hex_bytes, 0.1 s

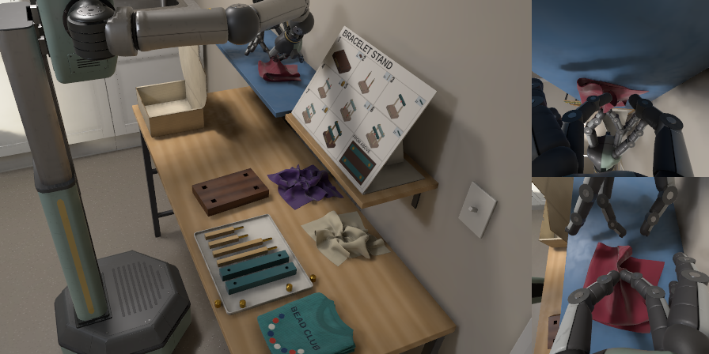R 71 726 1613, -24 78 58, 91 -2 41, 0, tips 0 -9 145, 23 80 144, 0 6 148, -23 82 144. L 60 739 1708, 27 74 -62, 92 -1 39, 24, tips 0 22 145, 23 -102 129, 0 -20 147, -23 -98 133. Base. Camera 1113, 2 61 79, 100 -3 0

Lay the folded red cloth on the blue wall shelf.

80C8007F1800800800FFF800800800800800800800800800800800800800800800800800800CEC800800800800800800800800800800800800800800800
